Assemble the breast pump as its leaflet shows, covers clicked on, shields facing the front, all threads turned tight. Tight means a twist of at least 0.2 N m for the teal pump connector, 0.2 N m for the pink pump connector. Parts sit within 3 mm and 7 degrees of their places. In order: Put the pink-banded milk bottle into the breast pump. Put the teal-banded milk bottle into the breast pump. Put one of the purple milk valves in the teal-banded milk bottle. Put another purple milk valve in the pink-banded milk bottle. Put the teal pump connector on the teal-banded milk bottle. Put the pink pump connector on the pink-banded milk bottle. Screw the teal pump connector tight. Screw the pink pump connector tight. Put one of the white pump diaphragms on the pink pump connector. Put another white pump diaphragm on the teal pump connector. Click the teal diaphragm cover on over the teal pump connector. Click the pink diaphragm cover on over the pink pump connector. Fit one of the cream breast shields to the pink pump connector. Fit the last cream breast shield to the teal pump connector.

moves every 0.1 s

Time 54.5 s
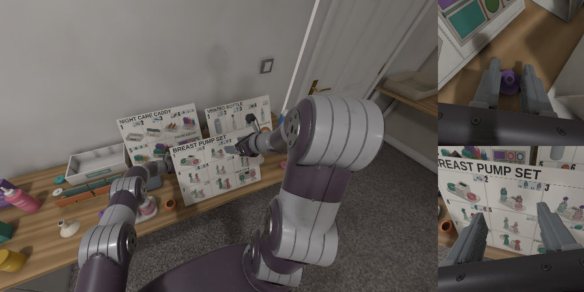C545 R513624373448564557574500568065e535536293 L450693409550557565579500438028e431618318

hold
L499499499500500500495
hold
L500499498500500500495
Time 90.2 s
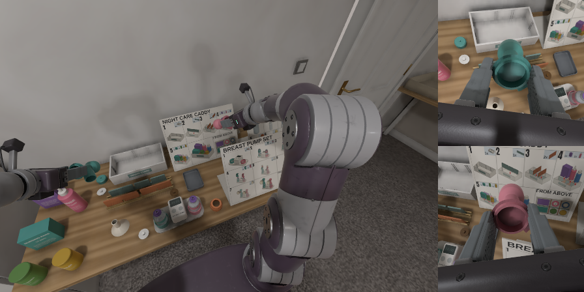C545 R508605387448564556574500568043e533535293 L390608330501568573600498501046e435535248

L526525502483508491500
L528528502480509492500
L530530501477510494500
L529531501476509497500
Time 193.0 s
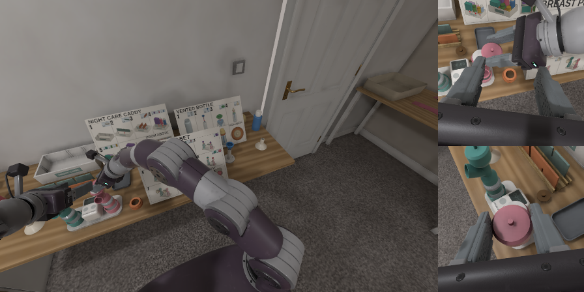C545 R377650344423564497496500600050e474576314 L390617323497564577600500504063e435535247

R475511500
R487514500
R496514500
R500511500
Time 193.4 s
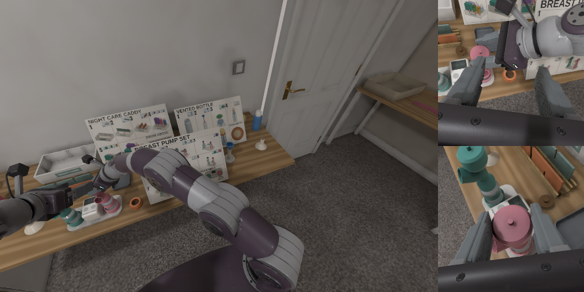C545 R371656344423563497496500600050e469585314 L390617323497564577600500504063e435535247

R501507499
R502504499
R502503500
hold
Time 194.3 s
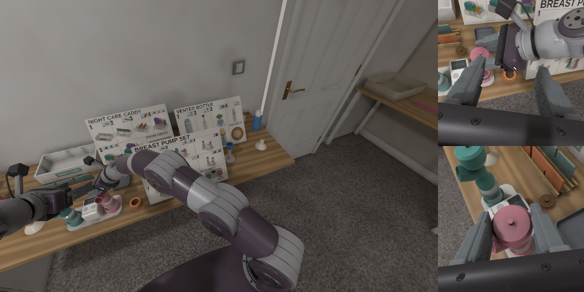C545 R371658344422563497496500600050e468587315 L390617323497564577600500504063e435535248

R502508500
R502509500
R502510499
hold
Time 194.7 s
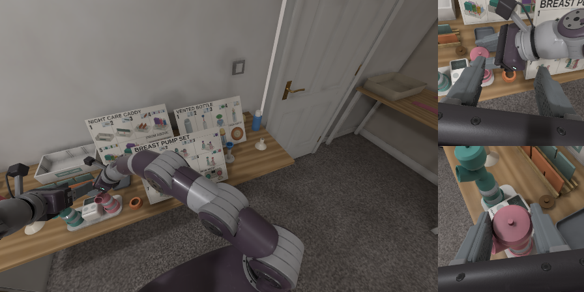C545 R370658344422562497496499600050e468588315 L390617323497564577600500504063e434535248

hold
R502512500
R502513500
R502514500
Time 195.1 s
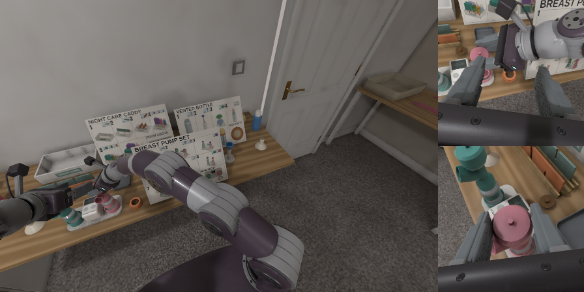C545 R370658344421562497496500600050e468588316 L390617323497564577600500504063e434535248

R502515500
hold
hold
R502512500500500498515
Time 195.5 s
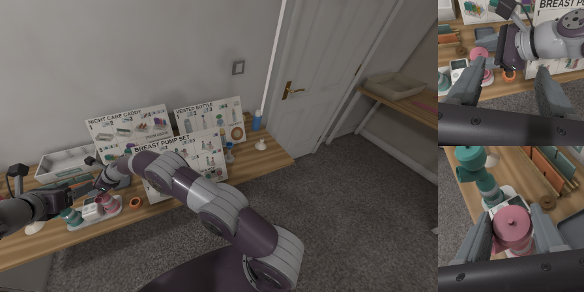C545 R370658345421562497496500600052e467588316 L390617323497564577600500504063e434535248

R502507500
R500492501
R504486499
R507480498501500501500
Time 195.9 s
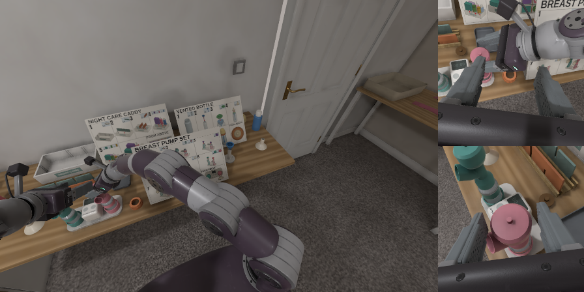C545 R372657344422563497496500600065e469587314 L390617322497564577600500504063e435535247

R510474499
R514470500500500501500
R518471500500500501500 L501500500
R517477500
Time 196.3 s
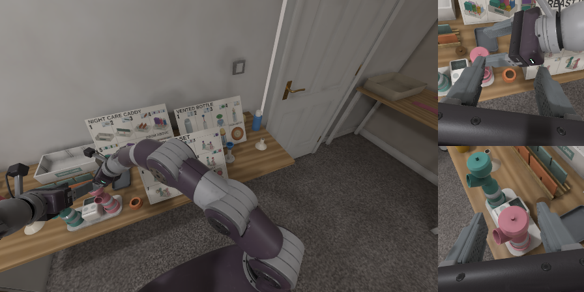C545 R377645344421561498496499600065e474576313 L390617323497564577600500504063e435535247

R514483500
R508491499
hold
R502500499
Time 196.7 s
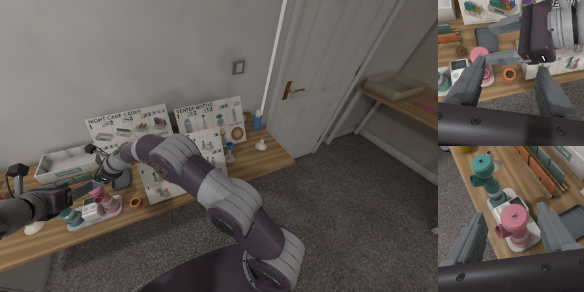C545 R380642344421561497496500600065e476572313 L390617323497564577600500504063e435535247

hold
hold
R509500501
R519502504500502500500
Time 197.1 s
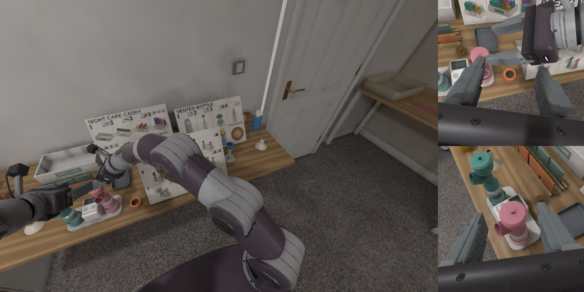C545 R382643345421561498497499600065e477571313 L390617323497564577600500504063e435535247

R532504507500504500500
R543507510500507500500
R550509512500509500500
R553510513500511499500
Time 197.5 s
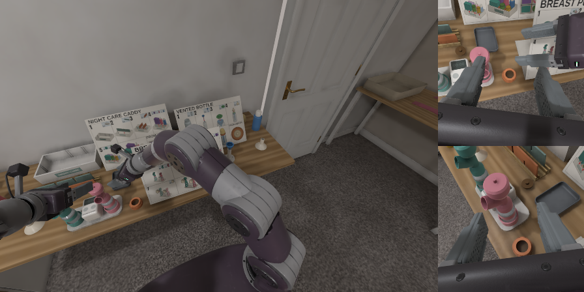C545 R400646349421561507508499600065e486565313 L390617323497564577600500504063e435535247

R554510513499512499500
R554510513499512499503
R554510513500512499500
R554510513500513499500
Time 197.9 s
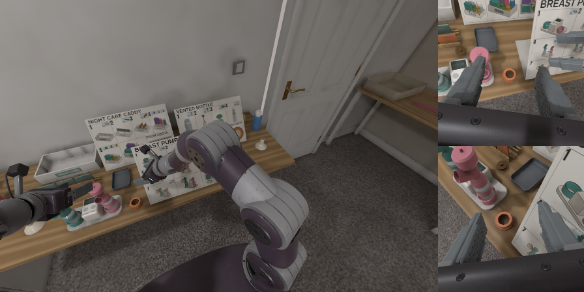C545 R423650355424561521526500597068e497562311 L390617323497564577600500504063e435535248

R554510514500513499500e522495498
R554510515500513499503e521495501
R553510517499513499500
R553510519499513499500
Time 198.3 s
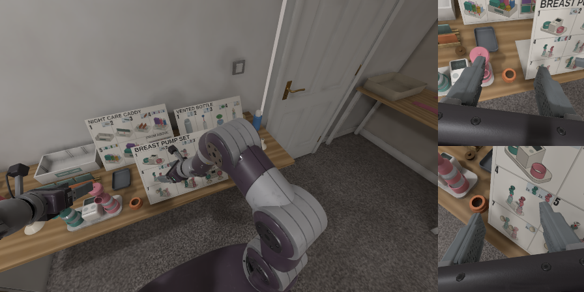C545 R445654362430562534544500590071e507560311 L390617323497564577600500504063e434535248

R552509521500513500500
R552510522500513500503
R553510522500513499500
R553510522500513499500
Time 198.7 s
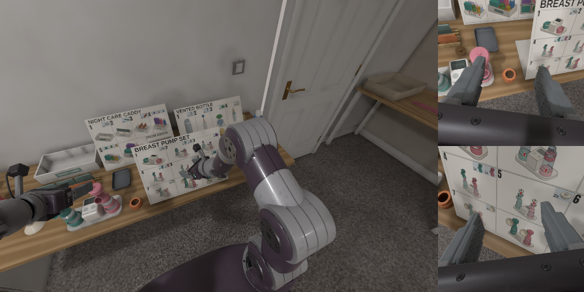C545 R467658371437562546559500580074e515561314 L390617323497564577600500504063e434535248

R552509523500513499500
R553509523500513499504
R552509523500513499500
R552509522500514500500
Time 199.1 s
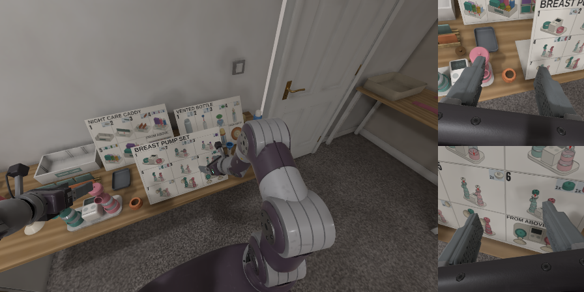C545 R489663381447563557573500568078e524563318 L390617323497564577600500504063e434535248

R553509522500514500500
R554509522500514499503
R553509523500513499500
R552509523500513499500
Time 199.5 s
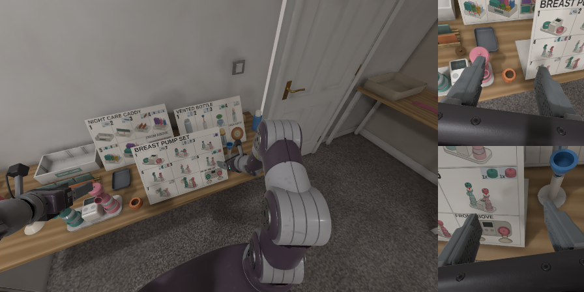C545 R511667390458563565585501553081e533567322 L390617323497564577600500504063e434535248

R550508527500514499500
R547508531500514500500
R544507535500514500500
R542507538500513499500
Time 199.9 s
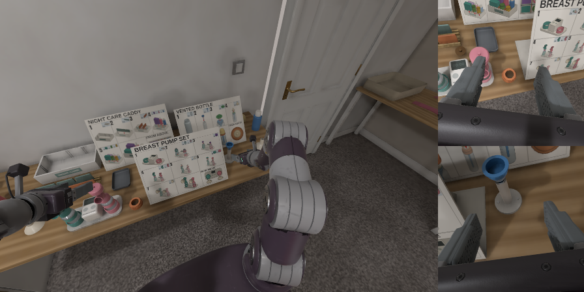C545 R530671404471564572593501536081e540572328 L390617323497564577600500504063e434535248

R541507540500513499500
R541507539501514499500
R541506538501514499500
R541506539500513500500
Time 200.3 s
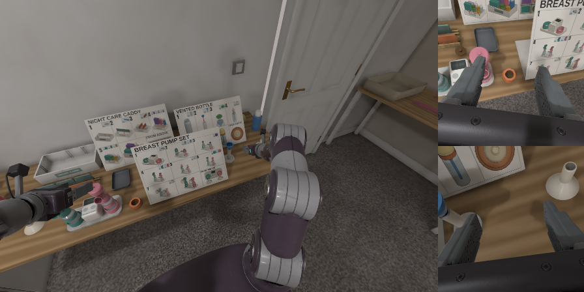C545 R547675421485564575598501518081e545581336 L390617323497564577600500504063e434535247

R540506539500512500500
R540506538501511499500
R538506536501508499500
R535505533501505500500
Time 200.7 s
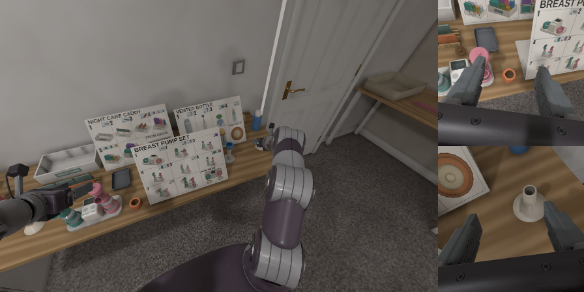C545 R563679437495565576600501506081e551591344 L390617322497564577600500504063e434535247

R527503526501503499500
R518501517
R508499508
hold
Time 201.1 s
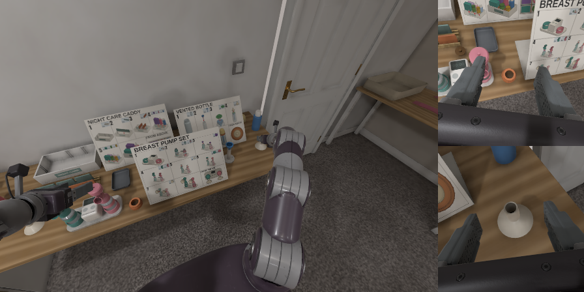C545 R569680443497564576600500504081e555597348 L390617322497564577600500504063e434535247

hold
R500498500
hold
hold
hold
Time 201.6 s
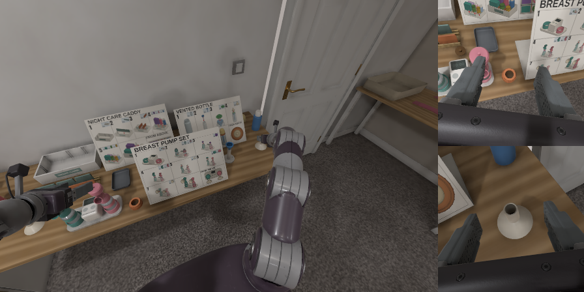C545 R569680443497564577600500504081e555597348 L390617322497564577600500504063e434535247

hold
R498498499
hold
R498498499
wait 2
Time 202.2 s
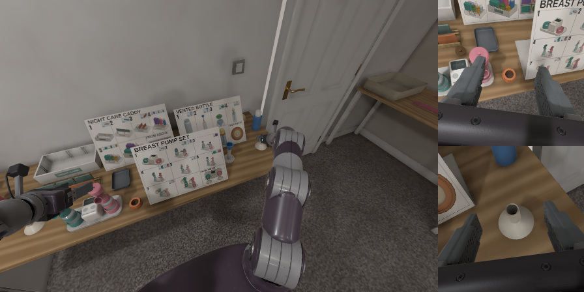C545 R569680444497564577600500504081e555597348 L390617322497564577600500504063e434535247

hold
R500502503500500500493
R499507508
R498512515
R498516519500500500493
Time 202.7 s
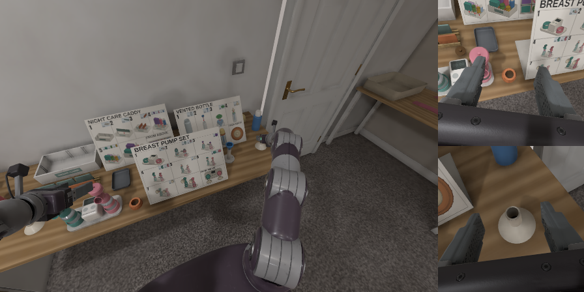C545 R568683447497564576600500504074e554602351 L390617322497564577600500504063e434535247

R499519516
R500518511501501500493
R500515505
R499512501501500500493
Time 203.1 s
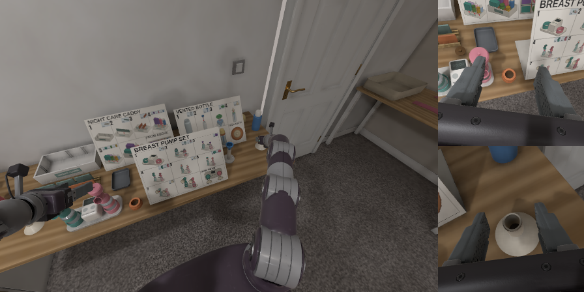C545 R568691452497565576600500504060e554615353 L390617322497564577600500504063e434535247

R499508500
R500504500501500500493
hold
R500499499
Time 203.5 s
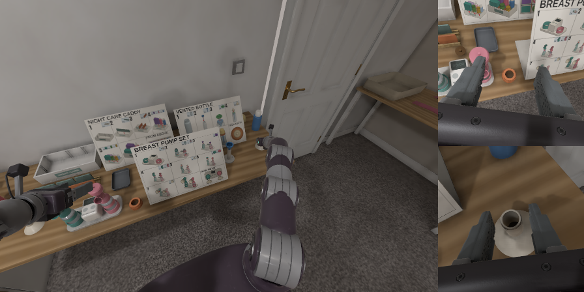C545 R568694453497564577600500504046e554618352 L390617322497564577600500504063e434535247

hold
R499498499500500500493
hold
R500499499500500500493
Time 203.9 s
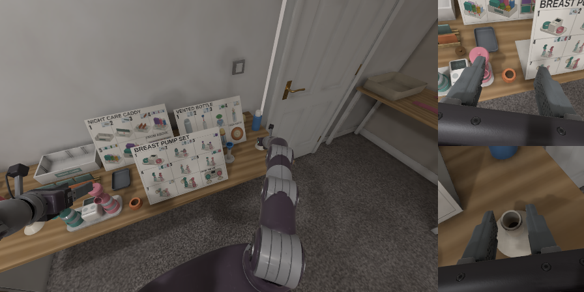C545 R568694453497564577600500504039e554619353 L390617322497564577600500504063e434535247

R500499498
R500498498500500500493
hold
R499499499500500500493
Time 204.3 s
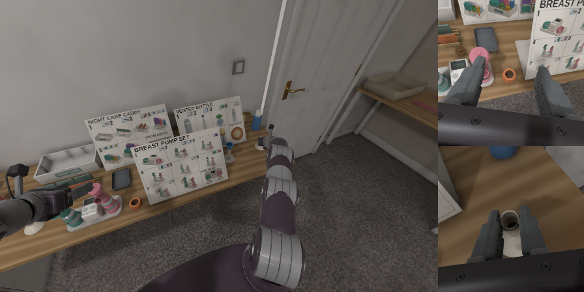C545 R568694453497564576600500504025e554618353 L390617322497564577600500504063e434535247

R499499499
R499499498500500500493
R500499498500500500504
hold
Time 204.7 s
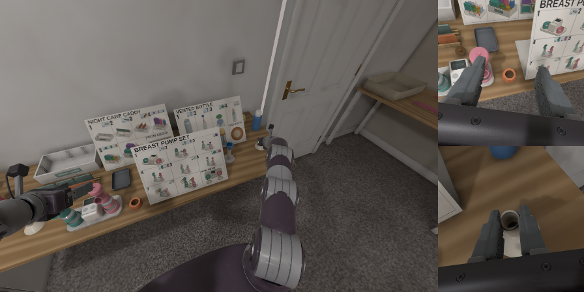C545 R568694453497564576600500504024e554619353 L390617322497564577600500504063e434535247

hold
hold
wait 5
R499500498
hold
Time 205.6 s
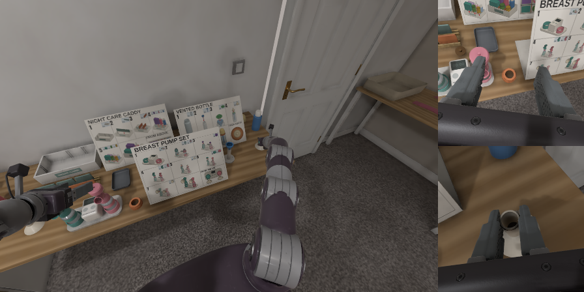C545 R568694453497564577600500504024e554619353 L390617322497564577600500504063e434535247

hold
hold
R500494498 L495506495496500501500
R500488497 L490514489492501503500
R500476493500500501500 L482524482485502507500
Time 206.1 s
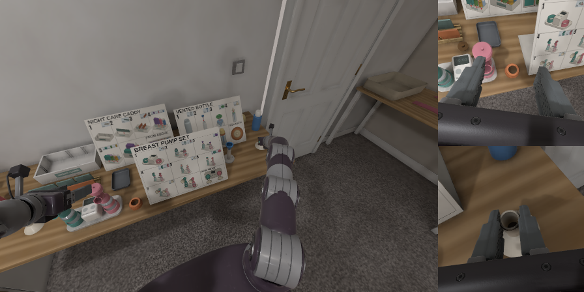C545 R568692453497564577600501504024e554616353 L388620320496568573600503503063e433535248

R499470485499500503500 L476532476478503512503
R499465473497499506500 L471536472474505518500
R499465463496499509500 L469537471473507522507
R499465458495499512500 L468535472476509526500
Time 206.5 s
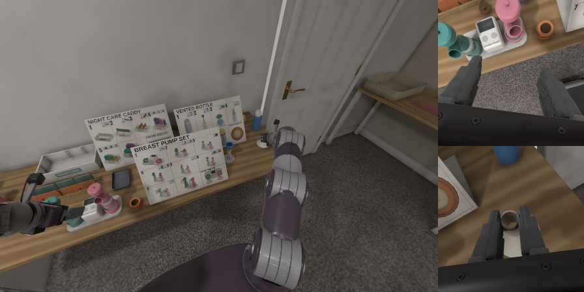C545 R568679443492565575600509504024e556596349 L377635310482587546596525491072e427537253

R499468459494498512500 L469532474481511527500
R498480473495498508500 L481521483489508518500
R499492489497499504500 L493508492
Le500502501
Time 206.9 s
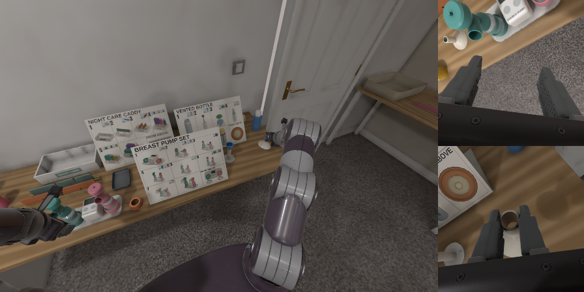C545 R568670433483568571598521504024e559583344 L368644304464587534585545474072e423540257

R500499499 L500501498499499500500
Le506508496
Le510512492
Re500499500 Le514517489
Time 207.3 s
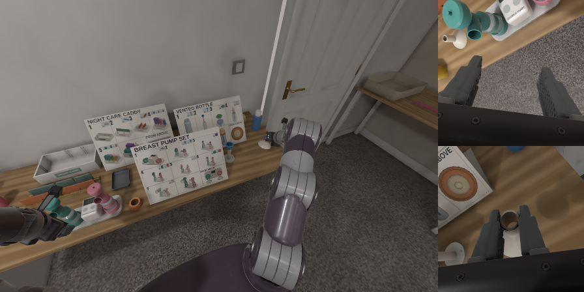C545 R568670432482569571598521504024e560583343 L369644304464587533586545475072e425541256

R499497496500500501500 L498502495499501502506
R494490483497500506500 L488514490497508512500
R485482469494500511500 L477527485495517523507
R472483463492499513500 L484531489498523527500
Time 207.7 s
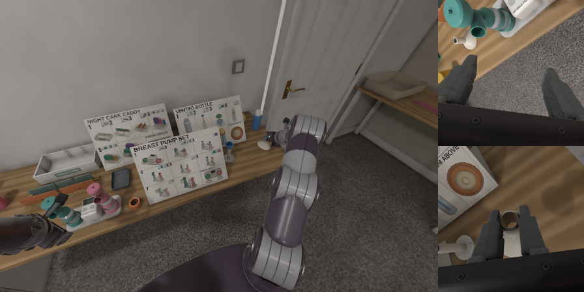C545 R565666426477569568596529503024e559576340 L363649300453582534573557463083e424548255

R462489463491499514500 L503527500503526525505
R455495465490499514500 L524520512508528521500
R453497467490500513500 L539514520512531516505e480522507
R452497467490500512500 L546510522515533510500e470522508
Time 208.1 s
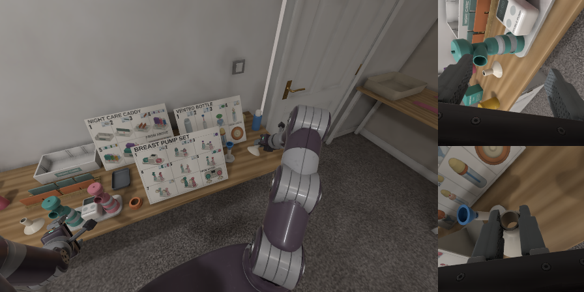C545 R548663412464572559589546497024e554567337 L371659305451562561533579447093e418558258

R452496467490500512500 L548508522517533505500e465526506
R451497466489500512500 L548506521518533499500e466529502
R451497466489500512500 L548504520518533495500e468531501
R453496466488500511500 L547501518517533491500e469530504
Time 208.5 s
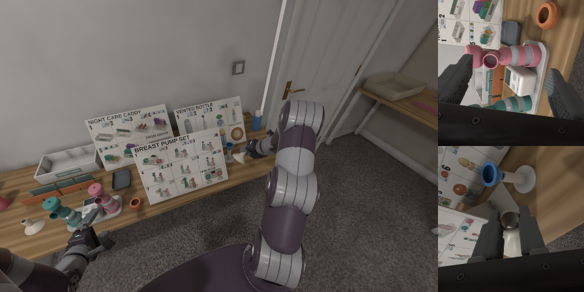C545 R528662398453573549580559488024e547561334 L392662315487542590509591459093e405570260

R453496466488500510500 L545498518516533487500
R453496467488501510500 L543497517515532484500
R453497466488501510500 L542497516513531482500
R453497466488501509500 L540495514511530480500
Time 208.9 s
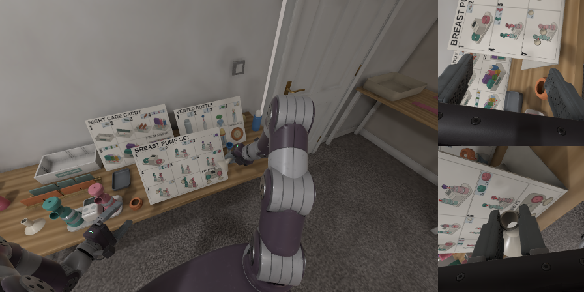C545 R509661384443573537570567476024e538557331 L411662323537520591514595473093e395582267

R454496466487501508500 L539495513509530478500
R454496466487501508500 L538495513508528477500
R454496467487502508500 L538495513506527477500
R454496466487502507500 L537495514504522480500
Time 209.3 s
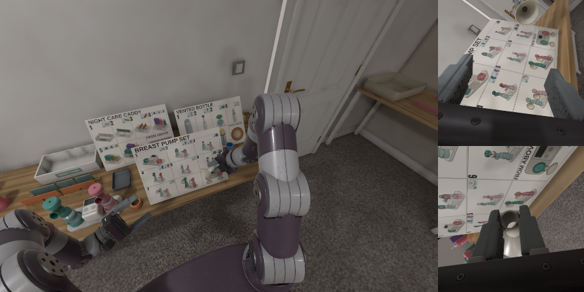C545 R489660371436573526562568461024e528554328 L427660329573493568534590473093e394597281

R454496466487502506500 L536496515502516485500
R454496466487502506500 L529498513502509491500
R455495466488502505500 L520499509501503496500
R457495467491501504500 L510499505
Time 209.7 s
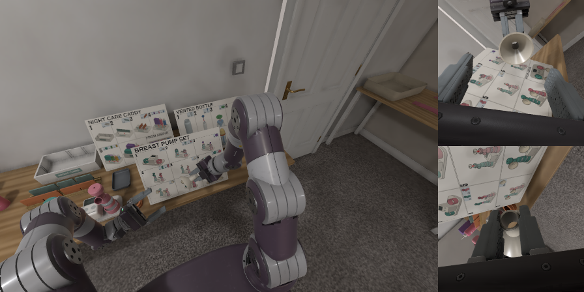C545 R470658357432572515555564447024e517552323 L439660334581480555542585468093e401605292

R460496470494501503500
R469497477 L500499500501500500500
R479497485
R491498492
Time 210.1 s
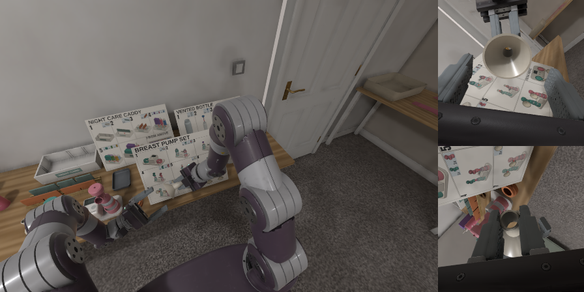C545 R456657348431571512554562443024e509551319 L440660335581479555543585469093e402605293

hold
hold
hold
hold
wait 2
